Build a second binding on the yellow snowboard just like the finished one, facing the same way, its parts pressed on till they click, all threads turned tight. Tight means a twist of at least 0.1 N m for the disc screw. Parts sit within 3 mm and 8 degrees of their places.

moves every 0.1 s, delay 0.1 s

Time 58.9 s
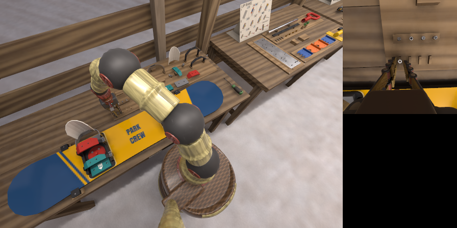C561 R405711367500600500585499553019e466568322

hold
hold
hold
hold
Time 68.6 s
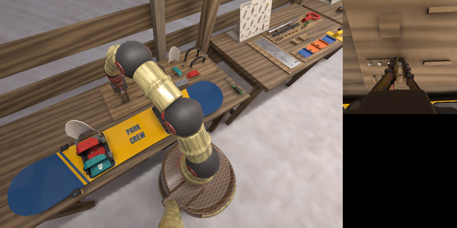C561 R416709395500600500585500553009e472572336

hold
hold
hold
R501497500
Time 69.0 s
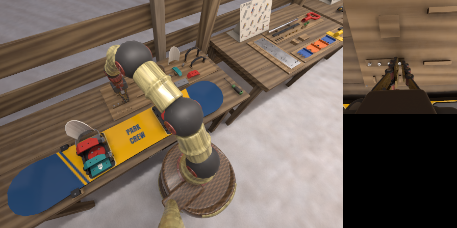C561 R416709395500600500585500553008e472572336

R501492500
R501487500
R502484499
R502484499
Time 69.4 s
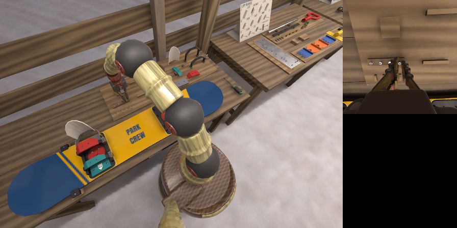C561 R416706395500600500585500553008e473571335

R501489500
hold
hold
hold
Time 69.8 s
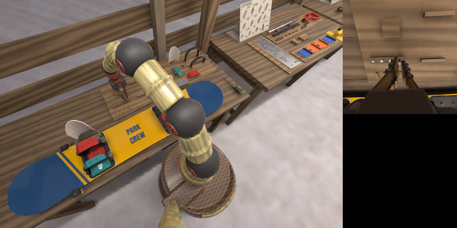C561 R416703395500600500585500553008e474569334

R507490497
R515482493500499500500
R530482487500497500500
R543489481500496500500
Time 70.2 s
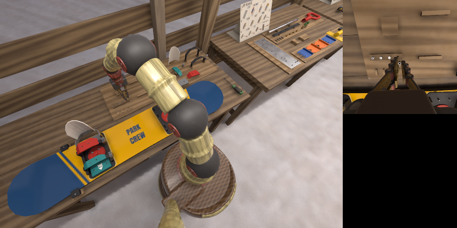C561 R420698393500600500584500554008e477566332

R549492478500495500500
R549491478499495499500
R549491478499495499500
R550492477499495499500
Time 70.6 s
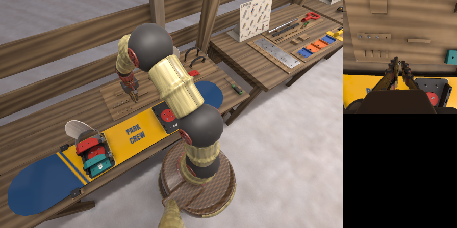C561 R440695384499600500580500560008e488555325

R550491477500495499500
R550491478500494499500
R550491478500494499500
R550492478499495499500
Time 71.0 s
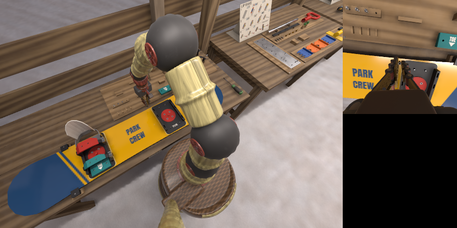C561 R461692375499600501575500566008e500546317

R550492478499495499500
R548494479500495499500
R540502482500496499500
R530511486499497499500
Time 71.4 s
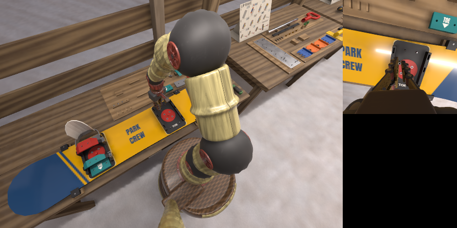C561 R481690366499600501570500571008e512540307

R516520493
R505523499
R501515500
R501503499501500500500
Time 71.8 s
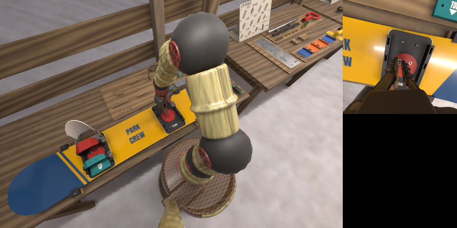C561 R487699363500600499569501573008e513542310

hold
R501498498
hold
R500501501
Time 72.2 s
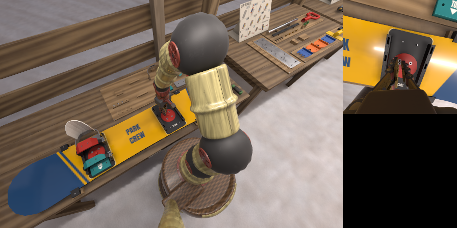C561 R487699363500600500569500573008e512543310

R501502501
R501503500
R501503499
R501502499
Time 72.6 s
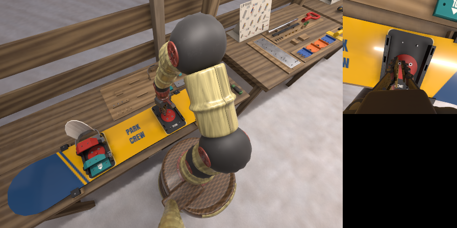C561 R487700363500600500569500573008e512543311

R501502500
hold
hold
R501500500
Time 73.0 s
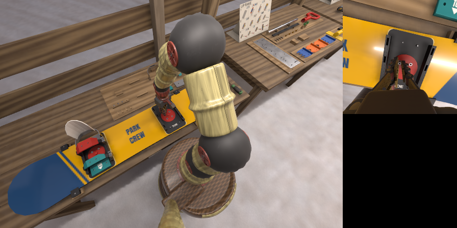C561 R487700364500600500569500573008e511544312

R501498499
R501497499
hold
R501499499
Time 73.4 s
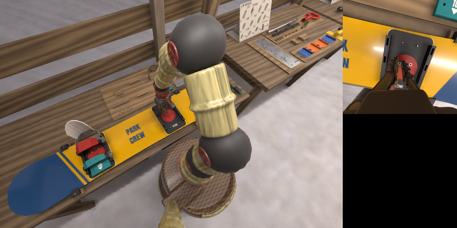C561 R487700363500600500569500573008e512543311

R501501500
R500502500
R500503500
hold
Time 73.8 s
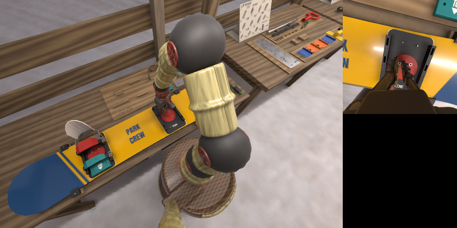C561 R486700364500600500569500573008e511544312

hold
R501500499
R501498499
R501497499
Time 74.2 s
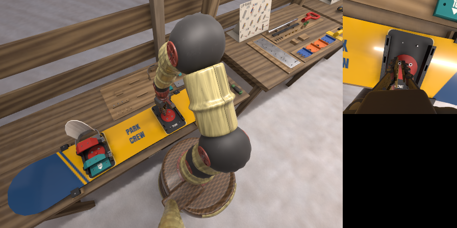C561 R486700364500600500569500573008e511544312

R501497500
R501499500
R500501500
R500502500
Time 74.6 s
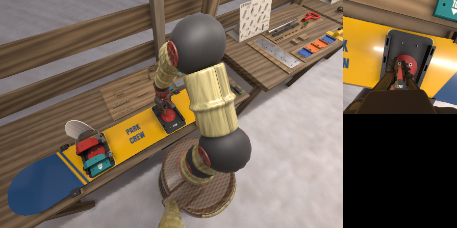C561 R487700364500600500569500573008e512544311

R500502500
R500503500
hold
hold
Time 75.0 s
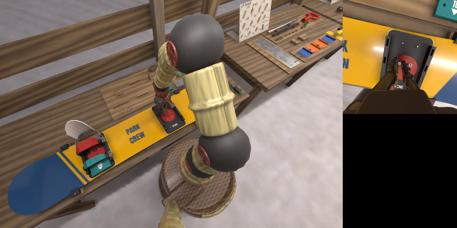C561 R486700364500600500569500573008e511544313

R501500499
R502498498
R502497497
R503498497
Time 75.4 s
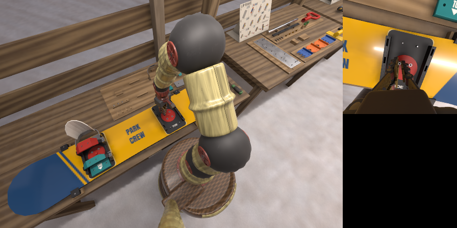C561 R486700364500600500569500573007e512544312

R502499498
R501501499
R500502500
R500502500
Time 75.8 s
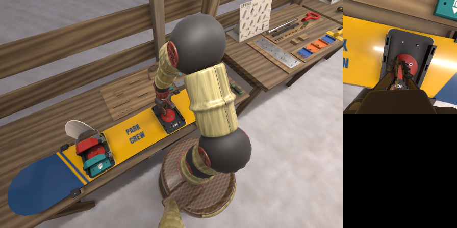C561 R487701363500600500569500573007e512544312

hold
hold
hold
R501500500
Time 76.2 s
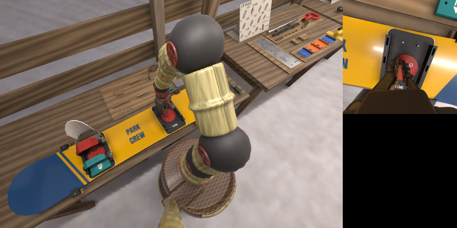C561 R487701363500600500569500573007e511544312

R501502500
R501504500
R500504500
hold
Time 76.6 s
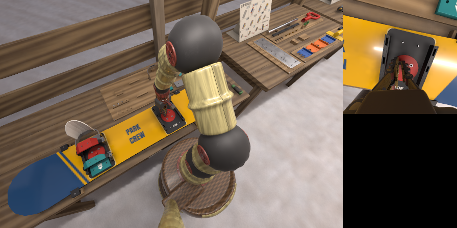C561 R487703363500600499569500573007e511545313

R500499500501500500500
hold
hold
R500499500501500500510
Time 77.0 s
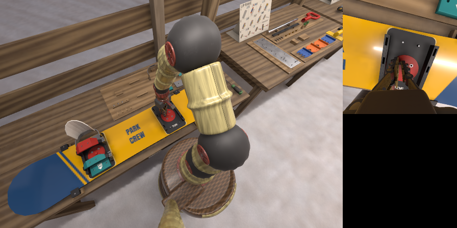C561 R487703364500600500569500573007e510545314

R500499500501500500506
hold
hold
hold
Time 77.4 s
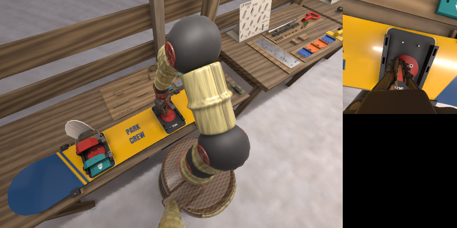C561 R487703364501600500569499573010e510545314

hold
hold
hold
hold
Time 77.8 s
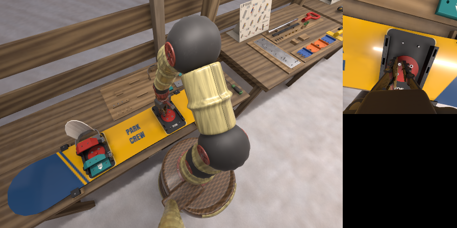C561 R487704363500600501569499573013e511545313

hold
R501486500
R498475501500500500509
R484473506500501501500
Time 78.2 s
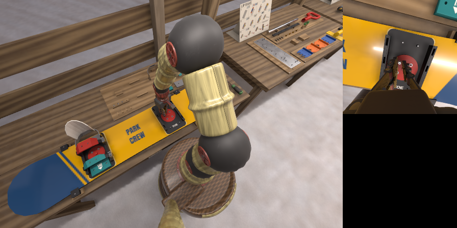C561 R487700363500600501569499573013e511544312

R468480510499503500500
R455490516499504500500
R450500518500505500500
R449504519500505501500
